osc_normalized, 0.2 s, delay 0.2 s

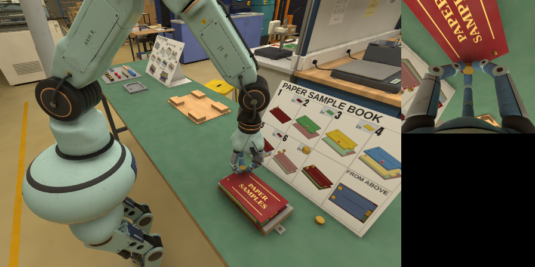R 387 -284 73, 0 0 -100, -60 80 0, 16, tips 0 -14 146, 14 8 146, -15 8 146. Base. Camera 66 -624 527, 37 73 -58, 88 -47 -2

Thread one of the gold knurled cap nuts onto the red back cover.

[0.001, 0.000, -0.016, 0.000, 0.000, 0.000, 0.98, 0.000, 0.000, 0.000, 0.000, 0.000, 0.000, 0.000, 0.000, 0.000, 0.000, 0.000, 0.000]
